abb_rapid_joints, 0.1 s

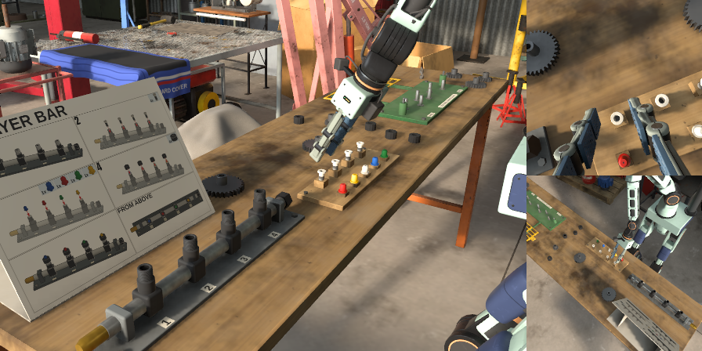R joints 49 40 45 136 -128 28 -65, 487 -61 101, 48 -5 -88, -13 -99 -1, 40. Torso joints 380. Base. Camera 15 924 528, 49 -77 -41, -84 -54 1
MoveAbsJ [49.1,40.4,45.3,136.1,-128.1,27.6,-65.1], vmax, fine, tool0;
g_MoveTo 40.0;
Set_torso [379.9];
Set_base [0.0,0.0,0.0];

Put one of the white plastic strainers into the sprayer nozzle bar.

MoveAbsJ [48.8,41.8,45.1,135.9,-129.0,28.6,-64.6], vmax, fine, tool0;
Set_base [0.0,-0.1,0.0];
